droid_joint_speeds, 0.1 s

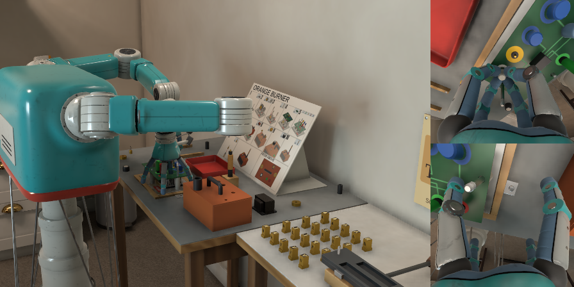R joints 82 46 -82 135 -101 81 51, 294 -118 57, 3 3 -100, -58 -82 -5, 126, tips 0 -73 124, 73 0 123, 0 73 123, -72 0 124. L joints 92 32 -84 107 -90 78 -12, 376 35 72, 2 0 -100, -27 -96 0, 8, tips 0 12 122, 12 0 123, 0 -9 123, -9 0 123. Torso joints 390. Base. Camera -359 -1467 638, 50 82 -30, 86 -52 0

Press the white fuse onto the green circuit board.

[0.00, 0.00, 0.00, 0.00, 0.00, 0.00, 0.00, 0.07, 0.000, 0.000, 0.000, 0.000, 0.000, 0.000, 0.000, 0.000, 0.000, 0.000, 0.000, 0.000, 0.08, 0.04, 0.07, 0.02, 0.10, 0.07, -0.01, 0.91, 0.000, 0.020, -0.002, 0.018, 0.000, -0.001, 0.000, -0.018, 0.001, -0.019, 0.000, 0.000, 0.001, 0.000, 0.000, 0.00]
